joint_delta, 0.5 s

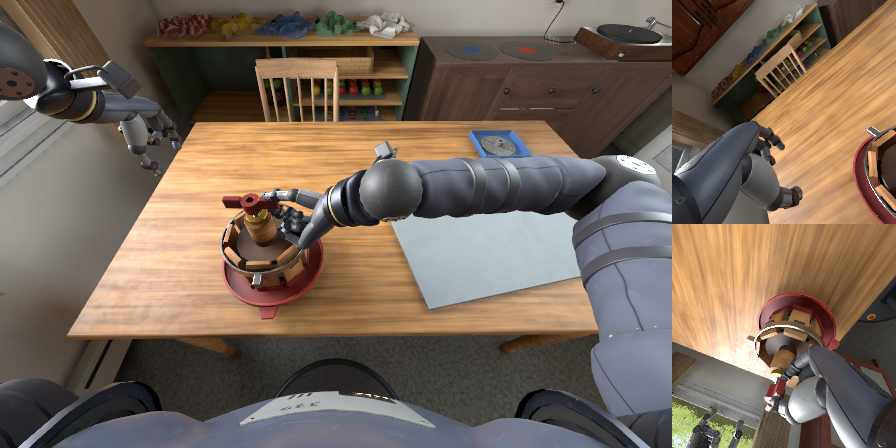R joints 82 29 -83 130 59 -53 -141, 401 117 250, 33 94 -4, -4 -2 -100, 9, tips 16 30 124, 17 63 126, 7 45 62, -10 43 56, -22 42 51. L joints 119 76 -100 121 79 -75 44, 488 321 283, 0 0 -100, -100 3 0, 39, tips 15 -10 124, 15 -84 125, 7 -44 74, -9 -40 66, -21 -39 60. Torso joints 616. Base. Camera 124 2 568, 60 1 -80, 2 -100 0

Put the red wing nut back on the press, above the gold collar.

R497501497497496504497491t503523492i503477491m500500500r500500500l500500500 L500500500500500500500501t500501500i500500500m500500499r500500500l500500500
